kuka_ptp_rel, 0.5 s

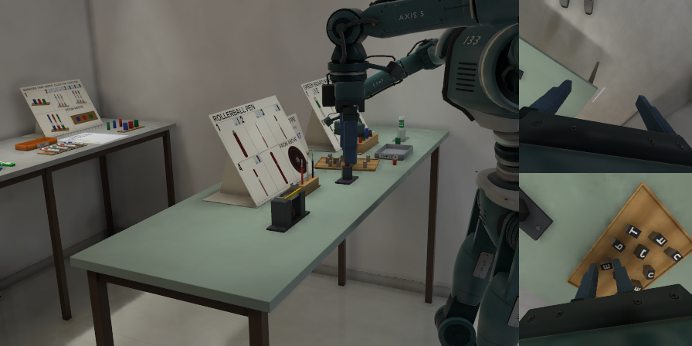R joints 51 85 -79 80 -87 62 -46, 347 -587 45, 0 0 -100, 63 -78 0, 27. L joints -26 118 25 101 114 -82 21, 419 407 306, 0 0 -100, 0 100 0, 110. Torso joints 493. Base. Camera 487 1412 543, 9 -96 -27, -100 -8 -4

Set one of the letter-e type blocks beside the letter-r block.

R: PTP_REL {A1 -1.37, A2 -1.42, A3 -0.67, A4 -1.78, A5 0.46, A6 -2.20, A7 -0.42}
L: PTP_REL {A1 -0.05, A2 0.04, A3 0.02, A4 -0.03, A5 0.02, A6 0.02, A7 0.00}
